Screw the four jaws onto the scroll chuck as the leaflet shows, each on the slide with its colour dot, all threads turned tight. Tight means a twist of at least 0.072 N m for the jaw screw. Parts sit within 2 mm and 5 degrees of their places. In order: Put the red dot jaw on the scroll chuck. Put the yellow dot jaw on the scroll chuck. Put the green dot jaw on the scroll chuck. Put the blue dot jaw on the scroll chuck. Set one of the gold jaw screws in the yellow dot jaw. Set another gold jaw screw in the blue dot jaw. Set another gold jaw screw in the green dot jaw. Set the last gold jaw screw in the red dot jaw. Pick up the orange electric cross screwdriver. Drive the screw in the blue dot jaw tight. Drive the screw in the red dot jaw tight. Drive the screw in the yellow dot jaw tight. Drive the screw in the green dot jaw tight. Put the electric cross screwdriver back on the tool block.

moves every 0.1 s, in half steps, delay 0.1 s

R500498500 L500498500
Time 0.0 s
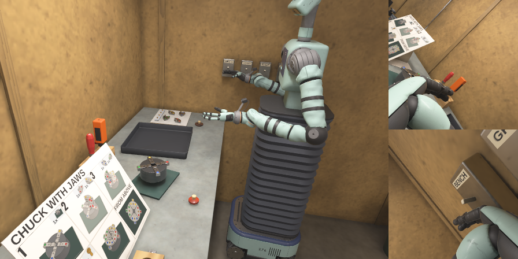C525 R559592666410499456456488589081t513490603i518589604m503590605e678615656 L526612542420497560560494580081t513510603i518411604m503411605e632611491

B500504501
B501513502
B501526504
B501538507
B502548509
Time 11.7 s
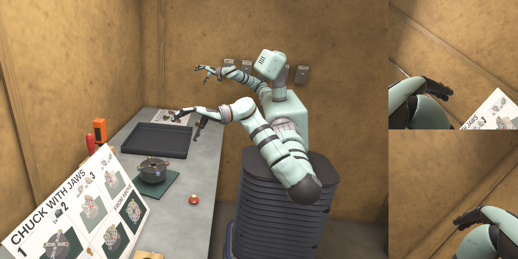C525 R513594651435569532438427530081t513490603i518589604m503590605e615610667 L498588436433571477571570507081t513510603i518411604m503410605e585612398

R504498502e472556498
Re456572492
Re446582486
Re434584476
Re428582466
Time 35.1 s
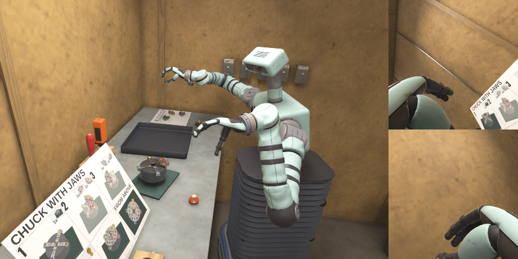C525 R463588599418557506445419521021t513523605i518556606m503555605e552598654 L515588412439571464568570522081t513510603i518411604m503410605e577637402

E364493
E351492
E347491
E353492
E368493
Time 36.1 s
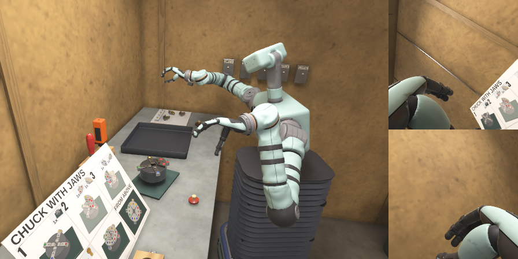C525 R463588599418557506445419521021t513523605i518556606m503555605e552598654 L515588413439571464568570522081t513510603i518411604m503410605e577637402

hold
hold
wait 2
R503506515500500497500
R505518534500500493500
R504532558501502486500
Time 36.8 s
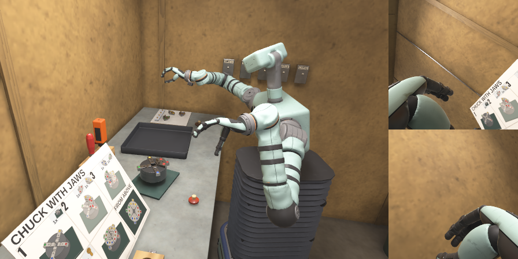C525 R464590601419559506443420521021t513523605i518556606m503555605e556597655 L515588412439571464568570522081t513510603i518411604m503410605e577637402

R503544578503502477500
R504550591503504467500
R503554598504504455500
R500554598508498446500
R500554596514492443500
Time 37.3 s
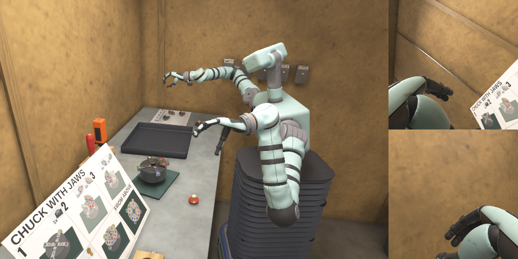C525 R464605625442580511422441519020t513523605i518556606m503555605e571585658 L515588413439571464568570522081t513510603i518411604m503410605e577637402

R500554596515482444500
R500554598516474447500
R503556598518464453500
R504558596515454461500
R504558596512450471500
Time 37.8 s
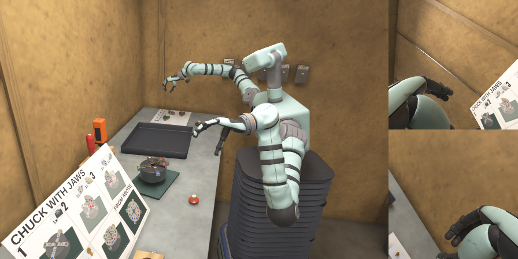C525 R464622653483597516402484490020t513523605i518556606m503555605e567590658 L515588413439571464568570522081t513510603i518411604m503410605e576637402

R506562595509452482500
R506568588507460490500
R504572574506468495500
R506578552505476496500
R504580531504484495500
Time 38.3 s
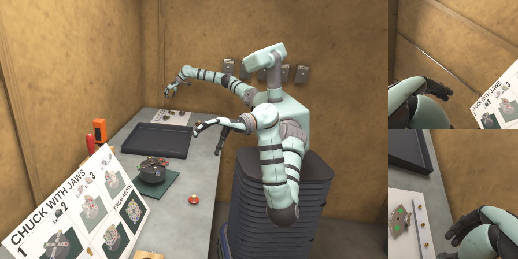C525 R465642676489598517412498453020t513523605i518556606m503555605e556605656 L515588413439571464568570522081t513510603i518411604m503410605e577637402

R502562514504492498500
R503542502
R504520498
hold
hold
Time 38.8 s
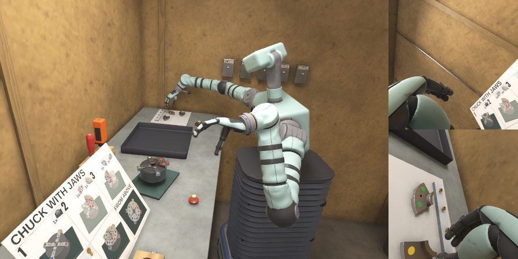C525 R465655679489598518415500448020t513523605i518556606m503555605e554611655 L515588413439571464568570522081t513510603i518411604m503410605e577637402

hold
R503496500
R503498500
R503508500e494500498
R504522498
R502530497
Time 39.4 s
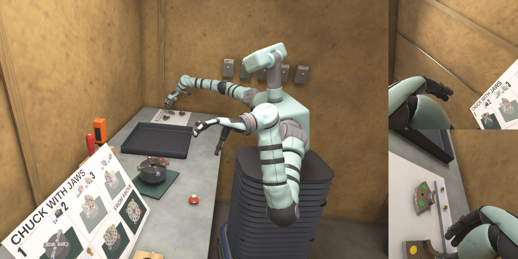C525 R465658679489598518415500448020t513523605i518556606m503555605e554611655 L515588413439571464568570522081t513510603i518411604m503410605e577637402

R501534498
R503528500
R504518498
R502508497
hold
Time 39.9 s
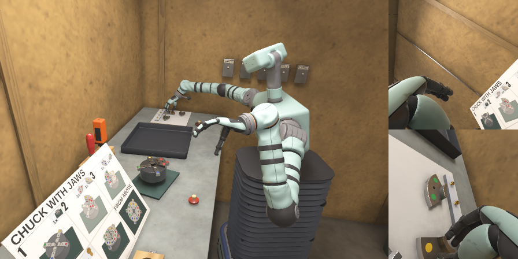C525 R465665679489598518415500448020t513523605i518556606m503555605e554615655 L515588413439571464568570522081t513510603i518411604m503410605e577637402

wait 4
R502494497
hold
hold
hold
Rt500505500i500493500m500495500
hold
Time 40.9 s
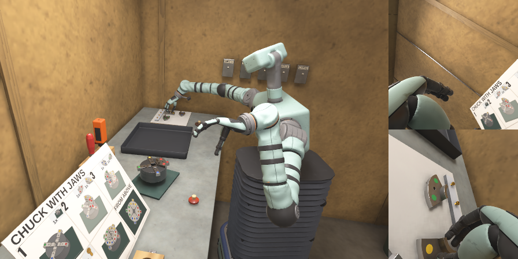C525 R465665679489598518415500448019t513523605i518555606m503555605e554615655 L515588413439571464568570522081t513510603i518411604m503410605e577637402

Rt500505500i500493500m500495500
Rt500505500i500493499m500495500
Rt500505500i500498499m500495500
Rt500505500m500495500
Rt500502499i499498499m500499499
Rt500506498i499494499m500498499
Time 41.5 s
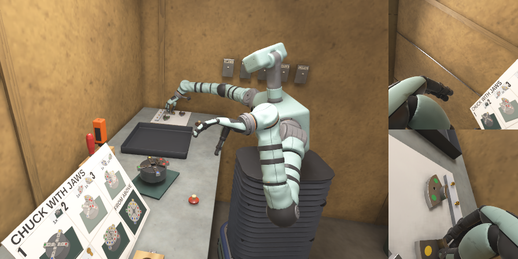C525 R465665679489598518415500448006t513529605i518548605m503548606e554615655 L515588413439571464568570522081t513510603i518411604m503410605e577637402

Rt501510496i499491498m500497498
Rt501511496
R503490500t501512496i500492497m501496498
R503480500
R501464498
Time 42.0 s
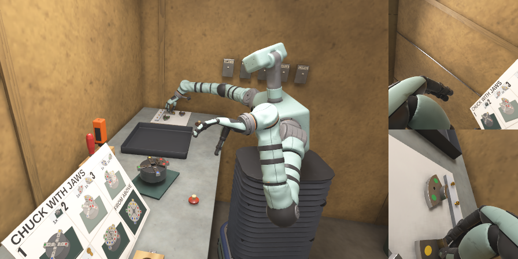C525 R465665679489598518415500448004t513530604i518546606m504548605e554614655 L515588413439571464568570522081t513510603i518411604m503410605e577637402

R502448497m500496498
R503430490
R504416478498500499500t501513496i499492497m500495498
R506424449497500498500
R507448412495500496500
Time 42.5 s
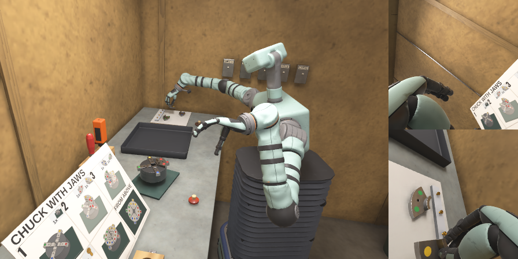C525 R465648675490598517414500448004t513530605i518546605m504547605e557605657 L515588413439571464568570522081t513510603i518411604m503410605e577637402

R506468389492500497500
R505476381491500496500e513472503
R507480379489500494500e500478500
R507480379489498494500
R505480381489498494500
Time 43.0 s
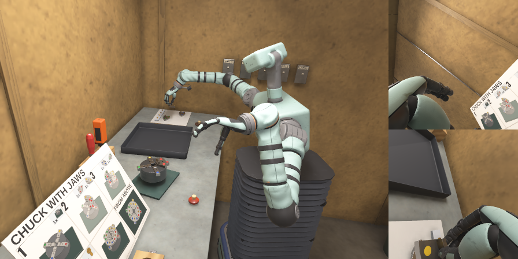C525 R467641644494599511414501449004t513530605i518546605m504547605e561597658 L515588413439571464568570522081t513510603i518411604m503410605e577637402

R505478381488500496500
R507478379488496496500
R507478379491486496500
R505480381494476495500
R505480381495468496500
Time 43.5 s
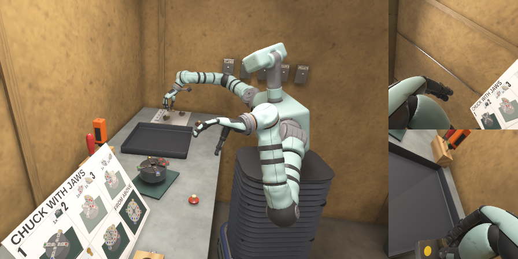C525 R469636611499600503418501442004t513530605i518546605m504547605e552600654 L515588413439571464568570522081t513510603i518411604m503410605e577637402

R507480382494460498500
R507480382496450499500
R507480382498442499500
R507480385500438500500
R507478385499438502500
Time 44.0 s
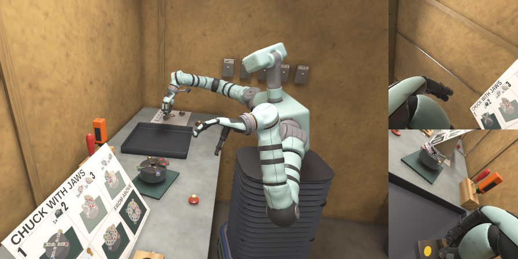C525 R470632578501600500453501412004t513530605i518546605m504547605e533607640 L515588413439571464568570522081t513510603i518411604m503410605e577637402

R507480385499438502500
R507480385500442500500
R506478384500450500500
R507478385499458502500
R508482393499468502500
